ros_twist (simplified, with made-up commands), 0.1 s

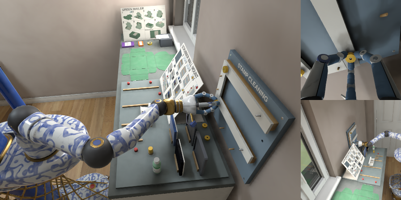R 822 64 223, 100 0 0, 0 76 -64, 19, tips 0 -18 146, 15 9 146, -15 9 146. Base. Camera 514 -517 801, 3 74 -67, 100 -8 -4

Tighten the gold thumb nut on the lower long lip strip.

twist: {linear: {x: 0.000, y: 0.000, z: 0.000}, angular: {x: -0.09, y: 0.00, z: -0.01}}
gripper: {position: 0.005}
thumb: {thumb_x: 0.000, thumb_y: -0.082, thumb_z: 0.031}
index: {index_x: 0.100, index_y: 0.050, index_z: 0.061}
middle: {middle_x: -0.081, middle_y: 0.069, middle_z: 0.050}
cmd_vel: {linear: {x: 0.000, y: 0.000}, angular: {z: 0.00}}
